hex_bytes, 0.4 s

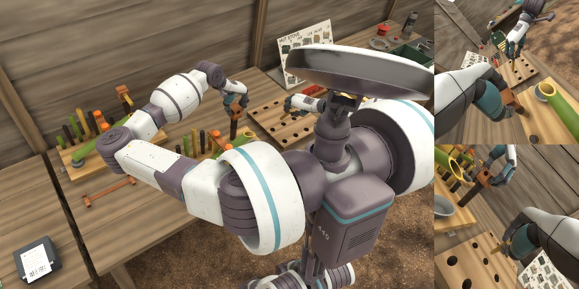R 350 1045 1104, -19 87 46, -79 -41 45, 7, tips 22 43 153, 29 73 154, 6 68 155. L 89 978 1045, 2 100 -1, -84 1 -55, 38, tips 23 -28 153, 30 -86 155, 6 -86 154. Base. Camera 1985, 1 76 65, 100 -1 0

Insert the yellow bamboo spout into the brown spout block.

C3B8BC74A4FC648722FFF800800800800800800800800800800800800800800800CE8800800800800800800800800800800800800
